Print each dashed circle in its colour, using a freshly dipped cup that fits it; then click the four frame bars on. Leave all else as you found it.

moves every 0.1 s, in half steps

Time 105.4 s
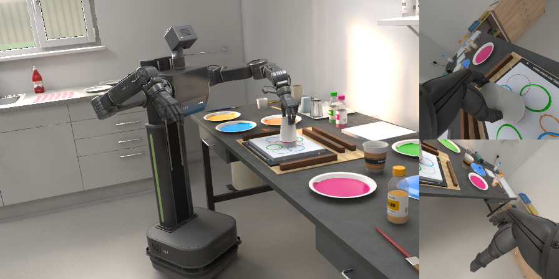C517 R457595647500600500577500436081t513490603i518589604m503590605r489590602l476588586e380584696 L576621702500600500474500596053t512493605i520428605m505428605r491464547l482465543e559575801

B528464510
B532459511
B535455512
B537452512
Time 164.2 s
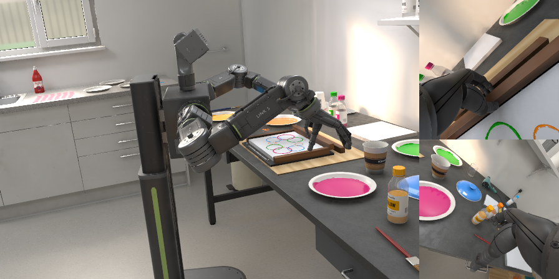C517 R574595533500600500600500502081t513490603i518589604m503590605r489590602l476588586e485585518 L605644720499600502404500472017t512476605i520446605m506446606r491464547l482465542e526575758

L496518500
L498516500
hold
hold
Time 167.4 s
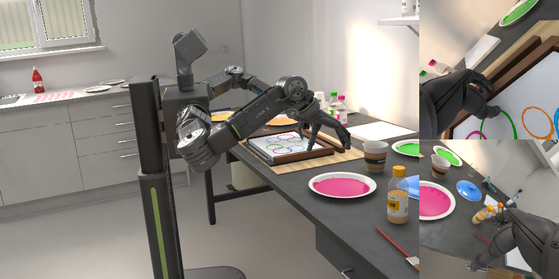C517 R574595533500600500600500502081t513490603i518589604m503590605r489590602l476588586e486585518 L599645719502600501404503472035t512484604i520437605m505437605r491466555l482467550e523576761

L498490502
L502482504498502504500i499500501m501500501
L510474505500504502500m501500501
L533476511i500500499m500500499e515482485
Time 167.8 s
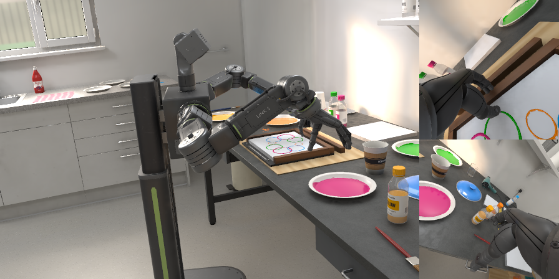C517 R574595533500600500600500502081t513490603i518589604m503590605r489590602l476588586e486585518 L601642720500600501404500473035t512484604i519437606m506437606r491466555l482467550e523575761

L559484515
L578494522
L580502522
L562514519
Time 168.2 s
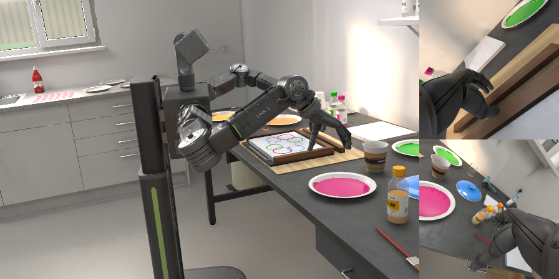C517 R574595533500600500600500502081t513490603i518589604m503590605r489590602l476588586e486585518 L614641723499600501403499474035t512484604i520437605m506437605r491466555l482467550e529574756

L539524513
L519524507
L506518504
hold
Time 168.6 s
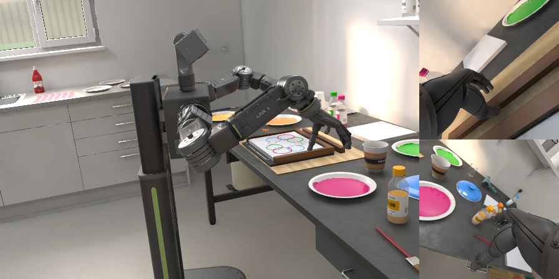C517 R574595533500600500600500502081t513490603i518589604m503590605r489590602l476588586e486585518 L618645724500600501403500474035t512484604i520437605m506437605r491466555l482467550e532576753

L498504500
hold
hold
L498500502
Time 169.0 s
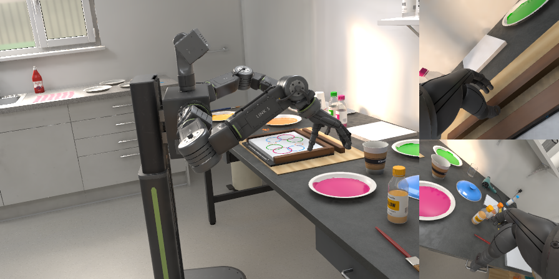C517 R574595533500600500600500502081t513490603i518589604m503590605r489590602l476588586e486585518 L618645724500600501403500474035t512484604i520437605m506437605r491466555l482467550e532577753

hold
hold
L496512500498500500500t500495500i500504500m500505500
L496522500
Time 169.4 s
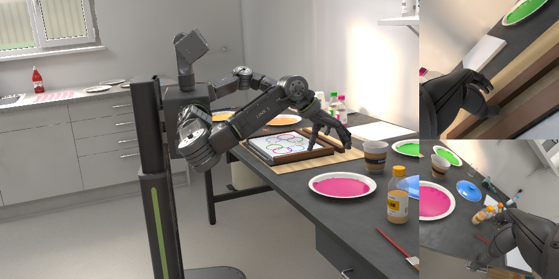C517 R574595533500600500600500502081t513490603i518589604m503590605r489590602l476588586e486585518 L617646724500600500403500474031t512482604i520439605m506439605r491466555l482467550e532577753

L496526500i500504500m500505500
L498522500t500496500i500504500m500505500
L498514500t500496500i500504500m500505500
L498508502t500496500i500504500m500505500
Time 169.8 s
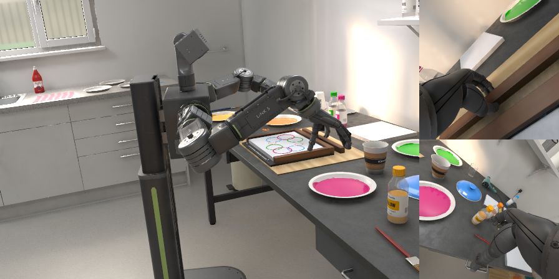C517 R574595533500600500600500502081t513490603i518589604m503590605r489590602l476588586e486585518 L617650724500600500403500474021t512478604i520444605m506445605r491466555l482467550e533579753

Lt500496500i500504500m499500500
Lt500501500i500504500
Lt500499499i500499500m500502499
L498500500t501494499i499501500m500504499
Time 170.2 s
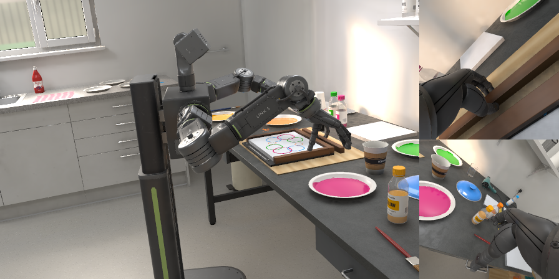C517 R574595533500600500600500502081t513490603i518589604m503590605r489590602l476588586e486585518 L617650724500600500403500474020t512478604i520445605m505445605r491466555l482467550e533579753

Lt501489497i499503499m500506498r500500498l501500498
L498496500t501487497i499505499m500506498
L498484500m500507498r500500498e500488498
L498468500500502500500i500505498r500500498l501500498e496478500
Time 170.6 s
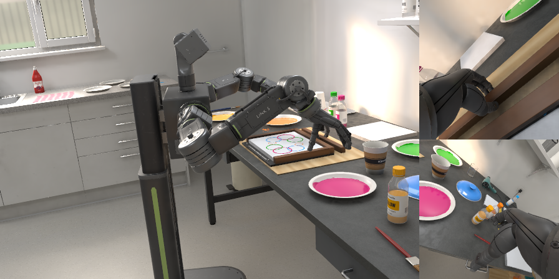C517 R574595533500600500600500502081t513490603i518589604m503590605r489590602l476588586e486585518 L617649724500600500403500474018t513476604i519445605m505446605r492466553l483467548e533579753

L496442498500504500500r500500498
L490422497500508500500r500500498l500500498
L471428484500516500500
L449446470500522500500i499505499r500500498l500500498
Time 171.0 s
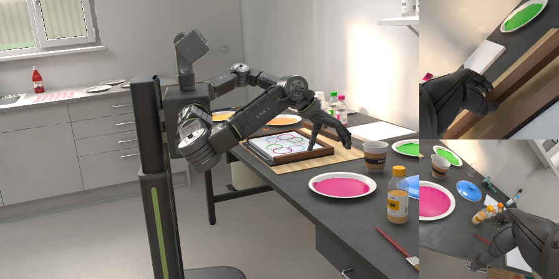C517 R574595533500600500600500502081t513490603i518589604m503590605r489590602l476588586e485585518 L615638722500600500402500480018t513476604i520446605m506446606r492466551l482467546e530574755

L422472454500530500500
L403488441498536500500e455492536
L390496434498540500500m499507497r500499498l500499499e453498536
L386498431498542500500e454498532
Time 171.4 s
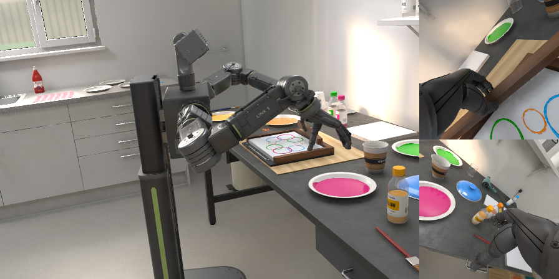C517 R574595533500600500600500502081t513490603i518589604m503590605r489590602l476588586e485585518 L598635712501600500400501501018t513476604i520446605m505446605r492466549l482467544e521572762

L388500435500540502500
L399500440500536502500
L420500452500528502500r500499499l500499499
L443500466498522502500
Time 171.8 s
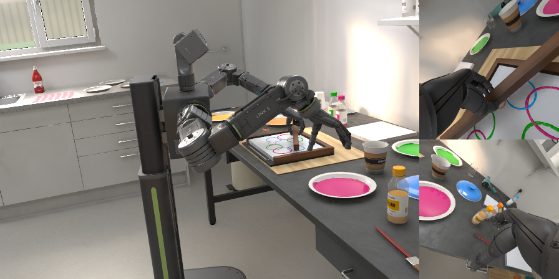C517 R574595533500600500600500502081t513490603i518589604m503590605r489590602l476588586e486585518 L582635702501600501402500522018t513476604i520446605m505446605r492465548l482466543e515573766

L466500481
hold
L494500498
hold
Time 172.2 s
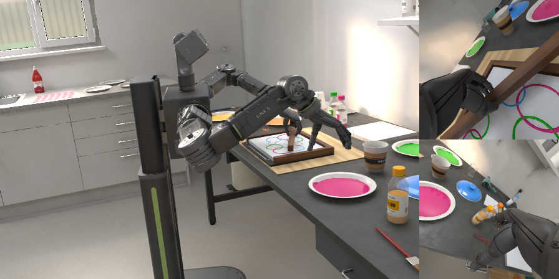C517 R574595533500600500600500502081t513490603i518589604m503590605r489590602l476588586e486585518 L579635700500600500403500525018t513476604i520446605m505446605r492464547l482465543e514573767

hold
B500499501
B498495508
B496487520
